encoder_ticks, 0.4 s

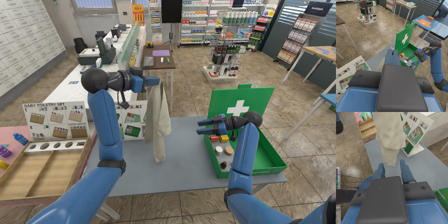R joints 23 21 111 70 -112 -53, 537 -200 1134, 29 83 -49, 94 -33 0, 45. L joints -6 45 120 45 -100 -11, 600 5 1370, 56 -76 -35, -81 -59 0, 2. Torso joints 717. Base. Camera 113 -7 1649, 73 -6 -68, -8 -100 0
2312,2292,3309,2843,776,1449,45,1979,2557,3419,2557,911,1920,2,717,0,0,2048

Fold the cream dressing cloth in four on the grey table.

2281,2326,3308,2834,772,1483,45,2019,2692,3304,2707,871,1916,2,717,0,0,2048
